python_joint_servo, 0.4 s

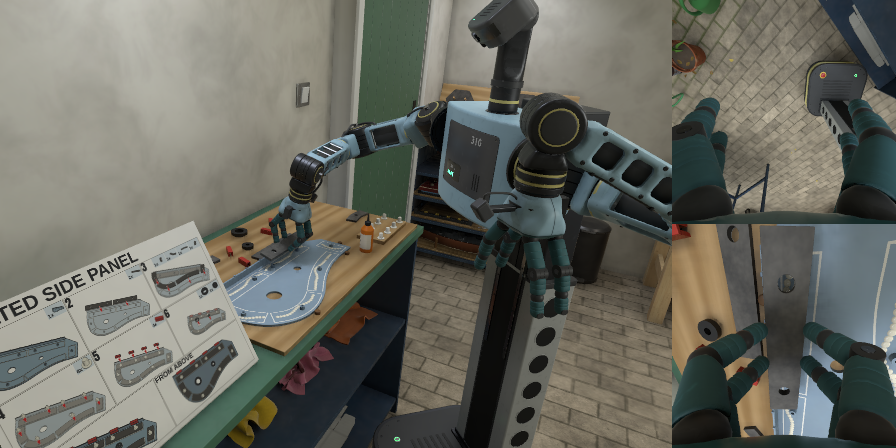R joints 49 60 -64 114 -127 90 94, 458 -287 887, 18 -19 -97, -69 68 -26, 31, tips 19 -22 131, 19 25 131, -19 24 131, -19 -23 131. L joints 104 107 -73 130 -73 115 -63, 273 410 1123, 0 0 -100, 0 -100 0, 112, tips 19 66 131, 19 -66 131, -19 -66 131, -19 66 131. Torso joints 724. Base. Camera 699 900 1444, -28 -88 -38, -96 28 5
right.servo_j([0.860, 1.045, -1.111, 1.988, -2.211, 1.575, 1.647])
right.gripper.move(0.031)
right.move_thumb(0.019, -0.022, 0.131)
right.move_index(0.019, 0.025, 0.131)
right.move_middle(-0.019, 0.024, 0.131)
right.move_ring(-0.019, -0.023, 0.131)
left.servo_j([1.817, 1.867, -1.282, 2.274, -1.271, 2.013, -1.107])
left.gripper.move(0.112)
left.move_thumb(0.019, 0.066, 0.131)
left.move_index(0.019, -0.066, 0.131)
left.move_middle(-0.019, -0.066, 0.131)
left.move_ring(-0.019, 0.066, 0.131)
torso.move(0.724)
base.move(0.000, 0.000, 0.000)

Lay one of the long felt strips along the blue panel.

right.servo_j([0.863, 0.993, -1.125, 1.976, -2.253, 1.589, 1.678])
right.gripper.move(0.016)
right.move_thumb(0.019, -0.015, 0.129)
right.move_index(0.019, 0.011, 0.127)
right.move_middle(-0.019, 0.012, 0.127)
right.move_ring(-0.019, -0.012, 0.128)
left.servo_j([1.817, 1.868, -1.283, 2.273, -1.271, 2.012, -1.108])
